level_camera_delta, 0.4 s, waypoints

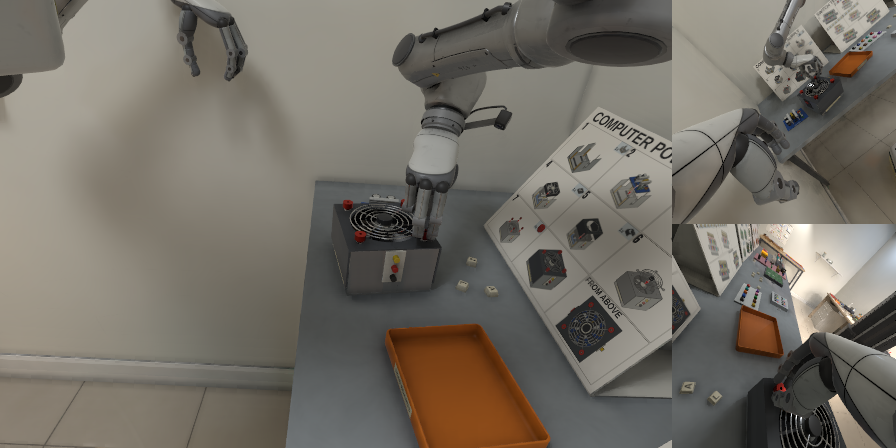R 165 328 568, -2 100 -4, -37 -5 -93, 10, tips 16 36 134, 25 62 135, 7 63 135, -11 47 60. L -223 168 836, 0 100 0, -100 0 10, 49, tips 13 -18 134, 25 -84 135, 6 -84 135, -11 -84 131. Base. Camera 438, 3 50 86, 100 -7 0

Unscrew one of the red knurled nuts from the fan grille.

R499497500500553500502t500499500i500501500m499501500r500499501 L500500500500500500501t500500500i500500500m500500500r500500500
